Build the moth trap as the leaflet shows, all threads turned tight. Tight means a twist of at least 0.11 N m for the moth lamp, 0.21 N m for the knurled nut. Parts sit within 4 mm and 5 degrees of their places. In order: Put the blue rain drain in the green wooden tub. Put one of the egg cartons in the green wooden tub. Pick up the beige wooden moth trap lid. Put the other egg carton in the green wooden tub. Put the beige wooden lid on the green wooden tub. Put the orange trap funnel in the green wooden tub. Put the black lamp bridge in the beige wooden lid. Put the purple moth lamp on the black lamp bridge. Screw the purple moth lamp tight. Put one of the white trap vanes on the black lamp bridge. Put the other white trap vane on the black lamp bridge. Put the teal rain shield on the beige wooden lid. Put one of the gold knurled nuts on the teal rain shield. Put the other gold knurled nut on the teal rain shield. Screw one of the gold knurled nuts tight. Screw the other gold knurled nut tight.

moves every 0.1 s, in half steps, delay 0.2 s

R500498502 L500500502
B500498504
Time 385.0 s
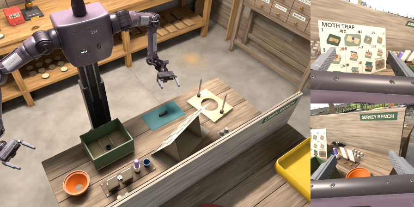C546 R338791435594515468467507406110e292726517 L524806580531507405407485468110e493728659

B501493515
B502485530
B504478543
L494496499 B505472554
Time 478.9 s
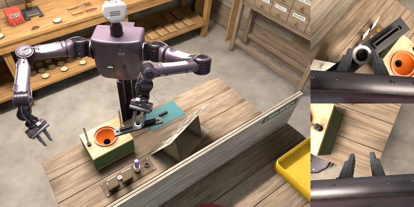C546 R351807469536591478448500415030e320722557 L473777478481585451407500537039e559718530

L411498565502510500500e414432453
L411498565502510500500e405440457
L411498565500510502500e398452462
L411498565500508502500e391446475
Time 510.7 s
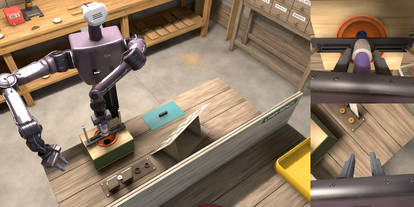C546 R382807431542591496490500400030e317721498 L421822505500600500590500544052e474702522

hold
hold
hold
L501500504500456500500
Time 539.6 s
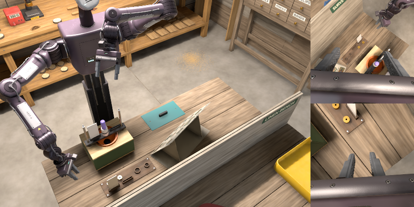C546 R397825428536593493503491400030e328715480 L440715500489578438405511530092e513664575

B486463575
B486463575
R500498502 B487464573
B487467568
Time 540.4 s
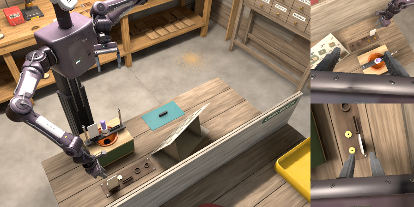C546 R433826432536593509544492411030e350715451 L442715515516578439401512488092e478664615

B496491518
hold
L499498504498500500500
hold
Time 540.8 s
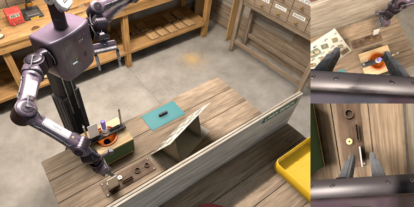C546 R440826434535593512551492415030e357715445 L442715518521578441403511480092e468664621

hold
hold
hold
R498522501506498499500
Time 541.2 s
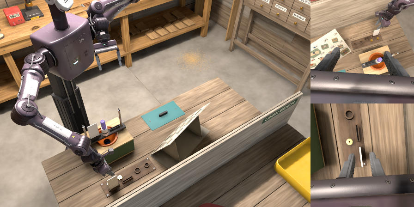C546 R440826434535593512551491414030e357715445 L443715518521577440403511481092e468664622

R497544503513496499500
R499542506513494497500
R499524504513494497500
R499508504
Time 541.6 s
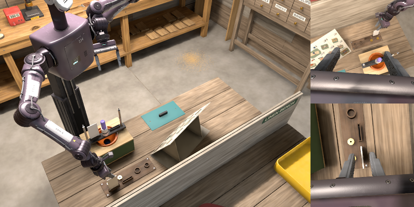C546 R439832434535592518553497415030e360718446 L442715518521577440403512481092e468664621

hold
hold
hold
R500522502
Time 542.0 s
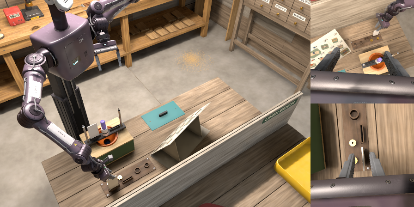C546 R439834434536590523555500416030e362721447 L443715518521577440403511480092e468664621

R501544502
R501552502
R501544502500498500500
R499538504
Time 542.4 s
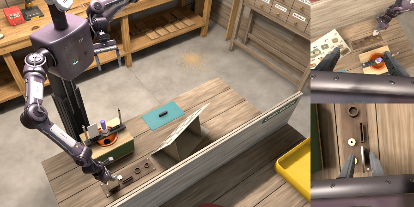C546 R440842434536590523555500416030e365726448 L443715518521577440403511481092e468664621

R497530503
R498514501
hold
R500498502
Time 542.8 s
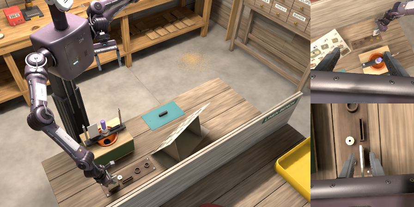C546 R440849435535590524555500417030e368730450 L443715518521577440403511480092e468664621

R500498502498500500470
hold
hold
hold
hold
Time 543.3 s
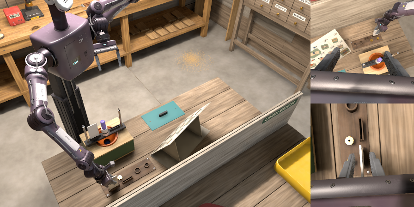C546 R440849434536591523555499417025e368731450 L443715518521577440403511481092e468664621

hold
hold
hold
R499484504 L512526517504498501500
R499470504500500500500 L526556531506494501500
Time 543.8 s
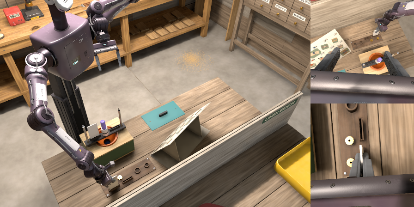C546 R440849434536590523555500417003e368731450 L443715518521577440403511481092e468664621

R500464502 L536576539508492502500
R501464506 L541586544510490502500
R503452523 L542592547512490503500
R508440543 L542594547512490501500e519538517
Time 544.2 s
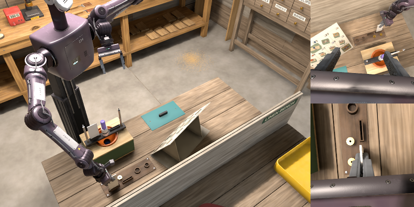C546 R440843434536590523555500417003e366726448 L449728524523580445403512477092e472672625

R513436567502500499500 L540592548512490501500e517538516
R517436584 L540592548512488503500e518544519
R519438593500500498500 L542592549512488503500e516548518
R519440595500502498500 L542592547512490503500e514548518
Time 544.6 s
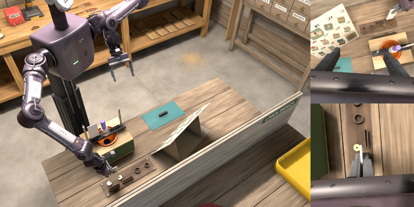C546 R442833443536590524555500417003e361720446 L457746532525585453405512471092e475678628

R511442595502502499500 L542592547512490503500e512546517
R502444595502500499500 L542592547510490500500
R494446597503500497500 L541590544508490500500
R486448597 L539590544508492502500
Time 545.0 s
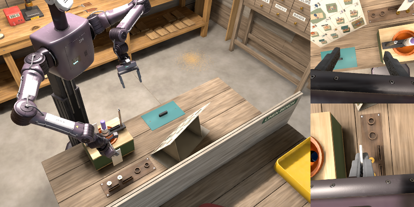C546 R445820463538590524554499416003e356714445 L467767542526589463407513465092e478688632

R479450598502500499500 L541590544505492503500
R475452597 L543590545503492503500e493542537
R473452598502500499500e502486500 L543590545499492504500e491540537
R471454596502500499500e508486500 L542590541497494503500
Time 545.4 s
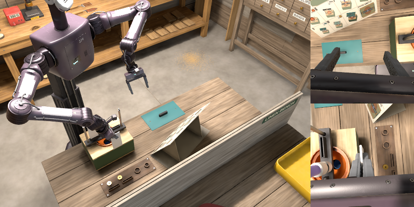C546 R443808484539589525554500416003e352712445 L476787551527592470410514460092e479699638

R472458594503500497500e514488501 L540590540495494503500
R471470588 L540590540495494503500
R480500561 L540588540495496503500e487544528
R488530532 L540588538493496503500e487546522
